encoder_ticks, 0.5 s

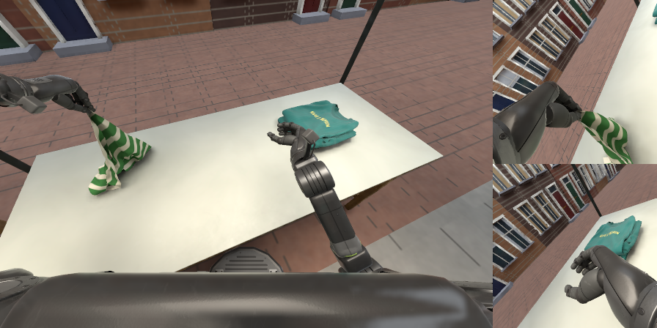R joints 7 16 -25 133 -14 -61 108, 472 -97 1070, 68 67 -29, 70 -71 0, 35, tips 15 22 124, 21 72 125, 4 71 125, -12 72 122, -27 74 109. L joints 25 66 6 98 70 -68 -13, 498 485 1135, 32 9 -94, -91 28 -29, 0, tips 14 -43 125, 21 -50 125, 5 -48 126, -13 -47 122, -27 -49 110. Torso joints 363. Base. Head 0 54. Camera 67 0 1445, 58 0 -81, 0 -100 0
2131,2228,1767,3557,1893,1350,3276,35,15,22,124,21,72,125,4,71,125,-12,72,122,-27,74,109,2330,2799,2112,3168,2847,1272,1903,0,14,-43,125,21,-50,125,5,-48,126,-13,-47,122,-27,-49,110,363,0,0,2048,2049,2662

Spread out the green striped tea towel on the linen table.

2108,2240,1780,3566,1900,1387,3288,35,15,22,124,21,71,125,4,72,125,-12,72,122,-27,74,109,2507,2762,2044,3156,2946,1214,1884,0,16,-58,119,20,-40,122,5,-43,124,-13,-47,122,-27,-49,110,363,0,0,2048,2047,2662
